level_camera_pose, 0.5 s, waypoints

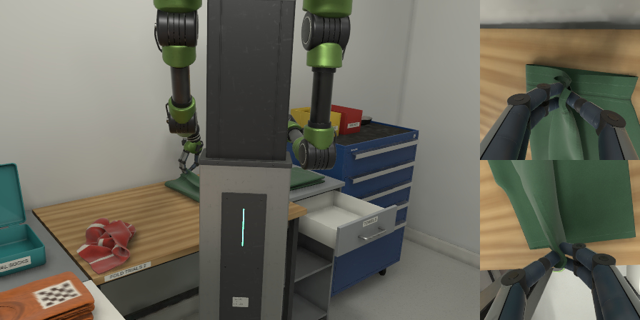R 99 564 1644, -20 98 -4, 81 19 56, 0, tips 0 -8 145, 12 7 147, -12 7 146. L -228 626 1920, -28 95 -16, 74 32 59, 1, tips 0 14 144, 12 -4 146, -12 -4 146. Base. Camera 1497, 1 28 96, 100 -3 0
R525641661480598496581519556000t500500500i500500500m500500500 L443657730472595484574532559001t500500500i500500500m500500500 B500500500

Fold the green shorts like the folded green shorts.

R530651666476597495581523555000t500523487i500481491m500483492 L445660732468594485573535558000t500477488i500516492m500517491
